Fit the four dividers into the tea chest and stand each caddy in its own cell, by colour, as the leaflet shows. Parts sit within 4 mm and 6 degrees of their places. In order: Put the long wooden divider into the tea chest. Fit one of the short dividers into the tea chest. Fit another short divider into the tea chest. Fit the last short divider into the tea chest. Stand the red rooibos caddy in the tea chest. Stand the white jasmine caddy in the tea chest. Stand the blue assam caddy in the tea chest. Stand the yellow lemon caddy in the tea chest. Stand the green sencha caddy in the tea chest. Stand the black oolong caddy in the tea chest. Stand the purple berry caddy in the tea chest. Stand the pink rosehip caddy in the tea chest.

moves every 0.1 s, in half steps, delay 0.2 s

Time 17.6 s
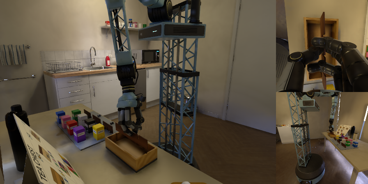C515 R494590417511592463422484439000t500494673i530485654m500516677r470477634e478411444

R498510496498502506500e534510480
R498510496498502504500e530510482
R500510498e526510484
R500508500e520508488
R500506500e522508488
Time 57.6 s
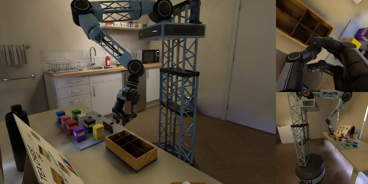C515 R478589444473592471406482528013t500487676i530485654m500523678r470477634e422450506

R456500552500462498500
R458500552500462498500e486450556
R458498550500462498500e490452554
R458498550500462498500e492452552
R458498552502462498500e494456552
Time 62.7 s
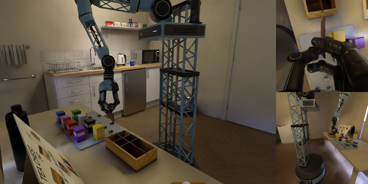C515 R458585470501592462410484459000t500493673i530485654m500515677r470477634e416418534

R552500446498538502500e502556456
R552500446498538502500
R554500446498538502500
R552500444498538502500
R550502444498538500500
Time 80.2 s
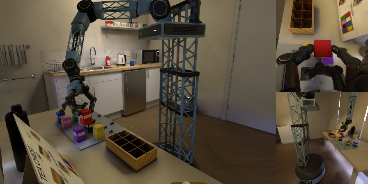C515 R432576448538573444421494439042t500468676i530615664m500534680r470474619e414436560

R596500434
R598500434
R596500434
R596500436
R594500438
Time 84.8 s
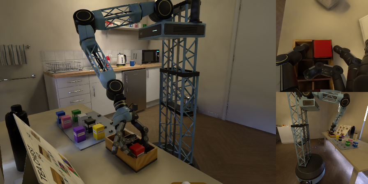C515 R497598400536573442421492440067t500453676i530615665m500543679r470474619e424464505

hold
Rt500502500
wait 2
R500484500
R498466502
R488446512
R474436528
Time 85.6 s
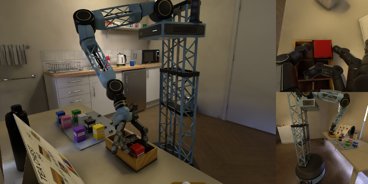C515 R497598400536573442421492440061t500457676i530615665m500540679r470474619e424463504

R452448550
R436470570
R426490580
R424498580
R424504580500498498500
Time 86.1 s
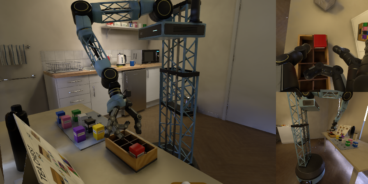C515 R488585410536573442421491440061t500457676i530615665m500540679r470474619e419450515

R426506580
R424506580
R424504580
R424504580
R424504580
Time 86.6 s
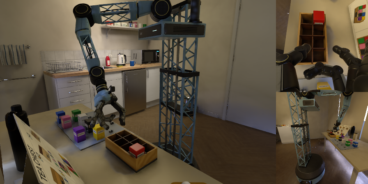C515 R468586431537573442421492439061t500457676i530615665m500540679r470474619e414448541

R424506580502498498500
R424506580
R424506578
R426504580
R424504580
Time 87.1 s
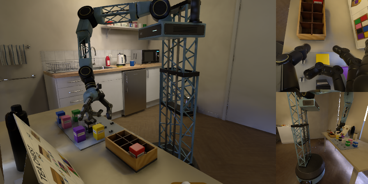C515 R448587452537573443421492439061t500457676i530615665m500540679r470474619e414446563

R424506580
R426506578
R426506578
R426504578502500498500
R430504574
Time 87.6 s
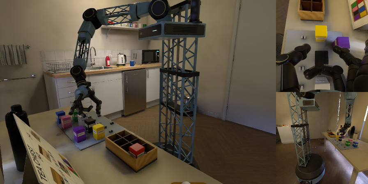C515 R428588472538573443422493438061t500457676i530615665m500540679r470474619e417446581

R438504564
R450504550500498500500
R466504534
R478502522
hold
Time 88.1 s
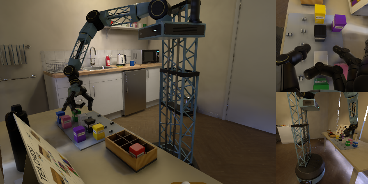C515 R411589490539573444422494438060t500457676i530615665m500540679r470474619e420447591

R496500504
R500500500
hold
R500502500
R502514502
R502530504
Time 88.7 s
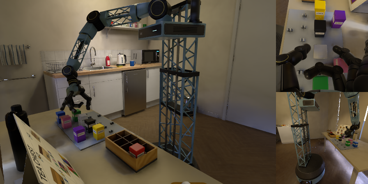C515 R408589493539573444422494438061t500457676i530615665m500540679r470474619e421448592

R502542504500500498500
R500546502
R500540500
R500530500
R500514500
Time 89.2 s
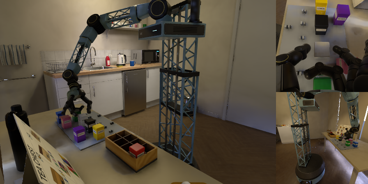C515 R409597494540573444422495438061t500457676i530615665m500540679r470474619e421455591

hold
hold
hold
Rt500511500m500490500
hold
Rm500490500
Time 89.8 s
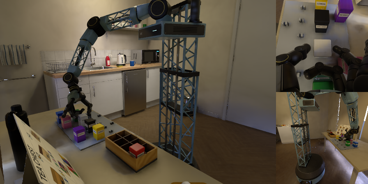C515 R409601494539573444422494438060t500457676i530615665m500540679r470474619e421458590

Rm500493499
Rt500505499m500490498
Rt500507499m500487497
Rt500509498m500487497
Rt500512497m500487496
Rt500513497
Rt500515496
hold
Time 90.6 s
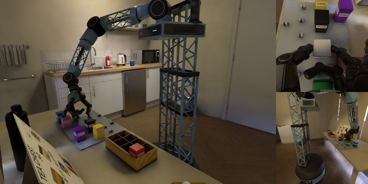C515 R409601494539573444422494438043t500466676i530615665m500532679r470474619e421458590

hold
R500484500
R500462500
R502432498
R508412494
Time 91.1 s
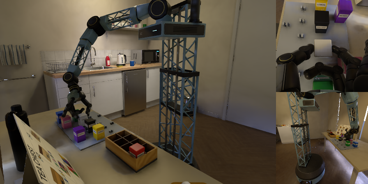C515 R408599494539573444422494438042t500468676i530615665m500534679r470474619e421457590

R522408476
R542418456
R562444434
R572468424
R578488418
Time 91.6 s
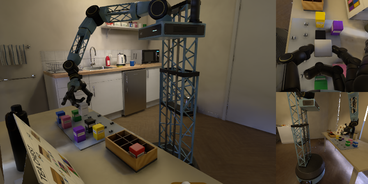C515 R415578487539573444422494438042t500468676i530615665m500534679r470474619e420438591

R576496418
R580500416
R580500416
R578498416
R578498416
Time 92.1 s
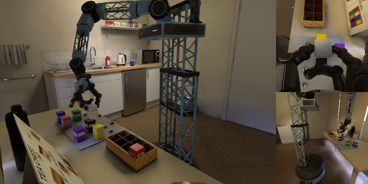C515 R435576466539573444422495438042t500468676i530615665m500534679r470474619e416435578

R578500418
R578500418500500502500
R578500418
R578498418
R576500420
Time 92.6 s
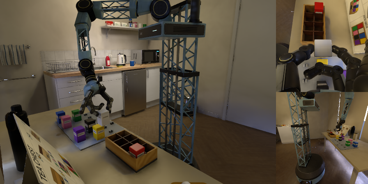C515 R455576444539573444422494438042t500468676i530615665m500534679r470474619e413436557

R570502426
R558506438
R544508452
R526510472
R514510488
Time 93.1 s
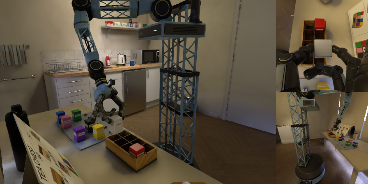C515 R473577425539573444422494438042t500468676i530615665m500534679r470474619e414439535

R504508496
hold
R500502500
hold
hold
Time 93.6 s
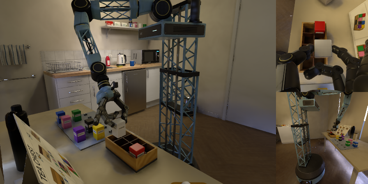C515 R476579422539573444422494438042t500468676i530615665m500534679r470474619e415442530

hold
R508500490504500500500
R520500476508502500500
R534502456512502500500
R542506448514502500500
R540512448516500500500
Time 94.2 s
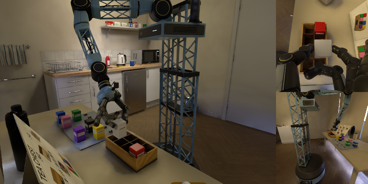C515 R478579420539574446422496438042t500468676i530615665m500534679r470474619e416440525

R534518458514500500500
R520522474510500502500
R510522490
R502518498
R500514500
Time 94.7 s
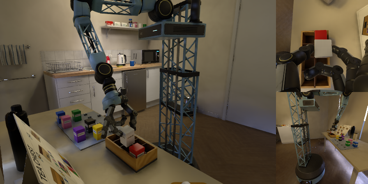C515 R487584409539580454421503438042t500468676i530615665m500534679r470474619e424435499

R500510494
R502510490
R502514496494500500500
R502520506490500500500
R500530516484502500500
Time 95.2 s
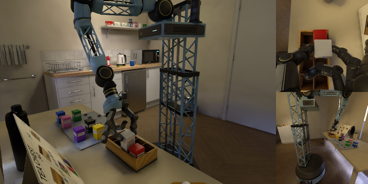C515 R487587407538581455421503438042t500468676i530615665m500534679r470474619e425438497

R500536516480502502500
R500538514482500502500
R500534508486500500500
R500526504
R500516504
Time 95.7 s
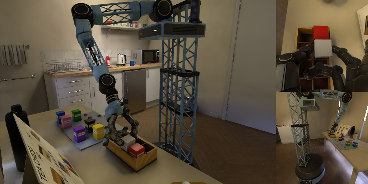C515 R487595410538575445421494439042t500468676i530615665m500534679r470474619e420456512

hold
hold
hold
Rt500489500m500505500
Rt500484500m500509500
Rt500484500m500510500
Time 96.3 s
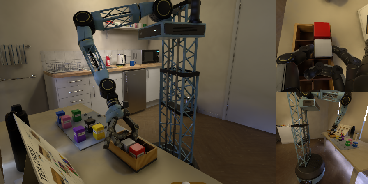C515 R487599411538573443421493439042t500469676i530615665m500534679r470474619e420463517

Rm500506500
Rt500499500m500500499
Rt500503500m500497500
Rt500504500
hold
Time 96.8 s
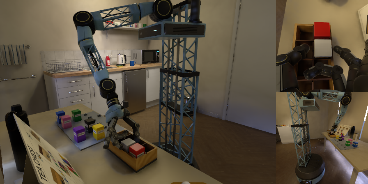C515 R487599411538573443421493439065t500454676i530615665m500542678r470474619e420463517

hold
hold
R500484500m500500499
R498466502
R486444510
R472434522502500502500
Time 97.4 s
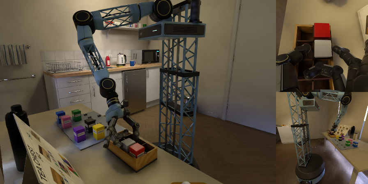C515 R487597411538573443421493439060t500457676i530615665m500540678r470474619e420462517

R446444542
R426466560504498502500
R414486570
R412496572504500502500
R414504572504500502500
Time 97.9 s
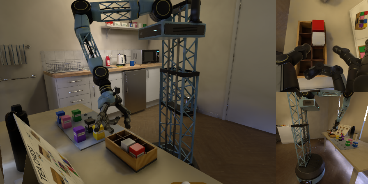C515 R475584421536575444421492439060t500457676i530615665m500540678r470474619e416446525

R412504570
R412506570504500502500
R412506572504500502500
R414504570504498502500
R412504570504500502500
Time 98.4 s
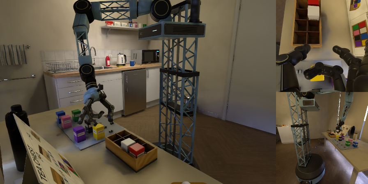C515 R452585439535577446421493439060t500457676i530615665m500540678r470474619e413441544

R412502570504500504500
R412504570504500504500
R412504570
R412504572504500502500
R412504572504500502500
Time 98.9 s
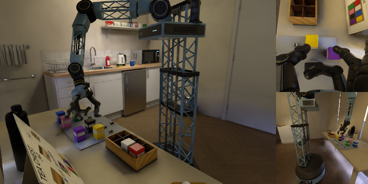C515 R429586457533579449422493438060t500457676i530615665m500540678r470474619e413437559

R414504570504500502500
R414506570504500504500
R412504570504500504500
R412504570504500502500
R412504568504500502500
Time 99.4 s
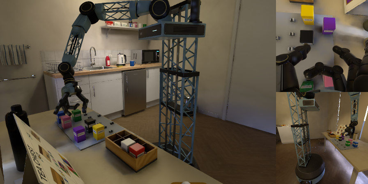C515 R406587476531581451422493438060t500457676i530615665m500540678r470474619e415437570

R414504570504500504500
R414504570504500504500
R416504568
R418504566504500502500
R428504556
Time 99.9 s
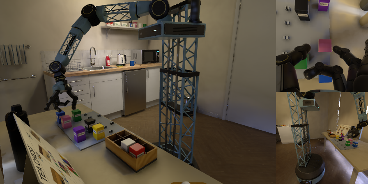C515 R383588494530583454422493437060t500457676i530615665m500540678r470474619e416440577

R444502544502500502500
R462502530502500502500
R476502520
R490502508
hold
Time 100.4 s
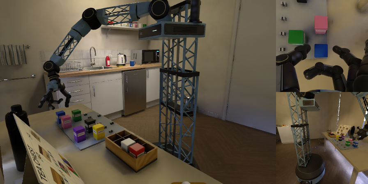C515 R368589506529585455422493437060t500457676i530615665m500540678r470474619e417446578

hold
R502514500
R502530500
R502544500
R500546500
R502542500
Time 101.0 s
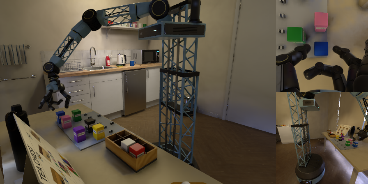C515 R367592507529585455422493437060t500457676i530615665m500540678r470474619e417449577

R500530500
R500516500
R500504500
hold
hold
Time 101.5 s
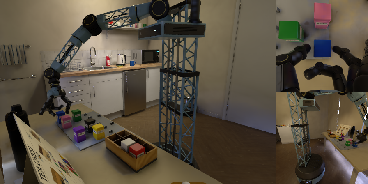C515 R367601507529585455422493437060t500457676i530615665m500540678r470474619e417457575

Rt500511500m500492501
hold
Rm500491500
Rt500504500m500493500
Rt500504500m500490499
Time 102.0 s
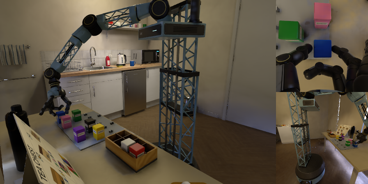C515 R367601507529585455422493437048t500463676i530615665m500535678r470474619e417457575

Rt500505500m500489498
Rt500508499m500487497
Rt500510498m500487496
Rt500511498
Rt500512497
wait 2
R500484500
R500466500
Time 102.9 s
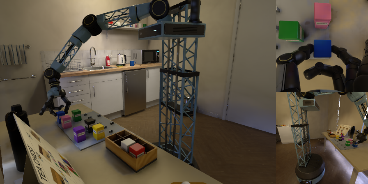C515 R367601507529585455422493437043t500467676i530615665m500533679r470474619e417457575

R500436500e496448520
R506416496
R522408484
R542414468
R566438450
